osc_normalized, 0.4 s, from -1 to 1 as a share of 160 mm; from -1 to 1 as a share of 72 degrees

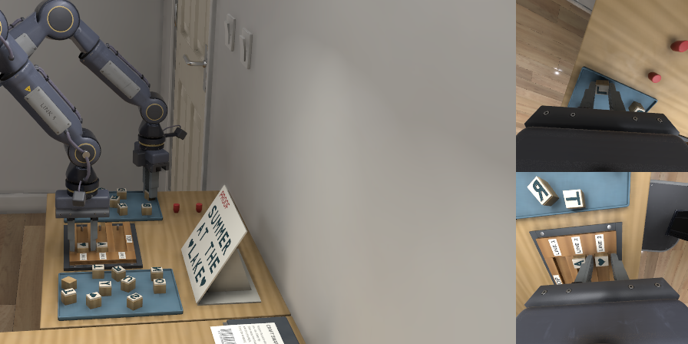R 406 48 32, 0 0 -100, -99 -16 0, 33. L 527 383 28, 0 0 -100, 51 -86 0, 23. Base. Camera 644 -1494 796, 8 93 -35, 100 -6 8

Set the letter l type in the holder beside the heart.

[0.064, -0.105, 0.184, -0.001, 0.000, 0.040, 0.40, -0.064, -0.150, 0.222, -0.002, 0.000, 0.081, 1.00, 0.000, 0.000, 0.000]
